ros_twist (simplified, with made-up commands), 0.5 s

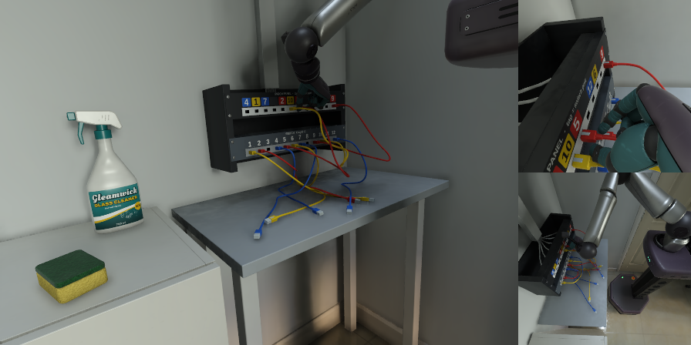R 603 -18 1047, 70 -9 -71, -13 -99 0, 6, tips 16 32 124, 16 62 125, 7 44 70, -10 41 64, -21 39 58. Base. Camera -41 586 1031, 82 -54 -20, -56 -83 -8

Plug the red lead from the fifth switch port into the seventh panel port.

twist: {linear: {x: -0.003, y: 0.000, z: 0.002}, angular: {x: 0.00, y: 0.00, z: 0.00}}
gripper: {position: 0.011}
thumb: {thumb_x: -0.001, thumb_y: 0.002, thumb_z: 0.000}
index: {index_x: -0.001, index_y: -0.003, index_z: 0.000}
middle: {middle_x: -0.001, middle_y: 0.000, middle_z: 0.008}
ring: {ring_x: 0.000, ring_y: -0.003, ring_z: 0.006}
little: {little_x: 0.000, little_y: 0.000, little_z: 0.000}
cmd_vel: {linear: {x: -0.002, y: 0.000}, angular: {z: -0.001}}
